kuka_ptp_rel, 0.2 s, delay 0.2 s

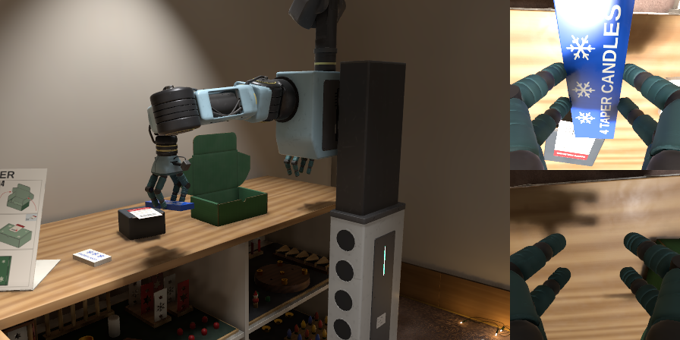R joints 105 73 -119 133 82 -76 -30, 348 -249 912, 1 0 -100, 0 100 0, 50, tips 18 -33 131, 19 33 131, -19 33 131, -19 -33 131. L joints 103 100 -116 134 79 -82 -51, 314 364 911, 0 0 -100, -8 100 0, 44, tips 18 29 130, 19 -31 131, -19 -31 131, -19 30 131. Torso joints 709. Base. Camera -744 1054 1230, 70 -69 -18, -70 -72 0

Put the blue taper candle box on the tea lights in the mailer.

R: PTP_REL {A1 0.03, A2 0.09, A3 0.00, A4 0.13, A5 -0.05, A6 -0.03, A7 0.05}
R: GRIP(48.9)
L: PTP_REL {A1 -2.26, A2 -13.15, A3 1.61, A4 -2.32, A5 0.34, A6 1.93, A7 21.72}
L: GRIP(29.5)
